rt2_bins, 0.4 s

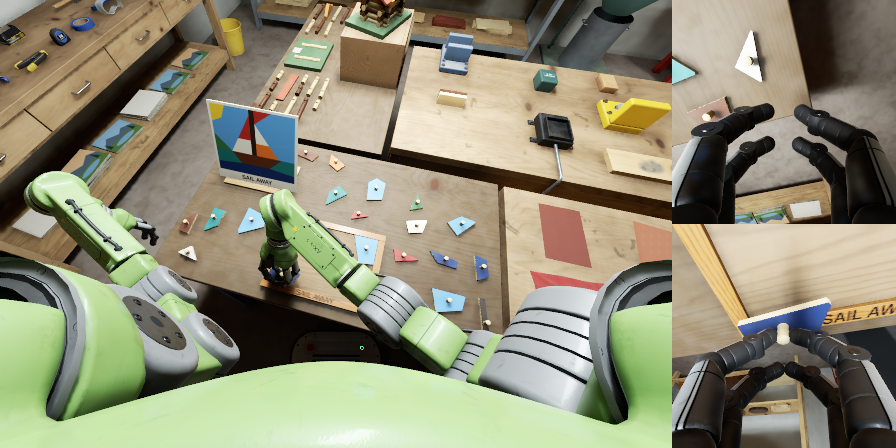R 300 166 73, -34 16 -93, -43 -90 0, 9, tips 18 -13 146, 18 12 146, -18 8 144, -18 -7 144. L 386 562 110, 0 0 -100, -84 54 0, 18, tips 18 17 146, 18 -17 146, -18 -16 146, -18 16 146. Base. Head 0 62. Camera 97 3 784, 47 0 -88, 0 -100 0

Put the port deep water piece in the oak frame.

0 130 126 114 128 128 125 255 128 128 128 128 128 128 128 128 128 128 128 128 128 128 128 128 128 128 219 128 128 128 128 128 128 128 128 128 128 128 128 128 128 128 128 128
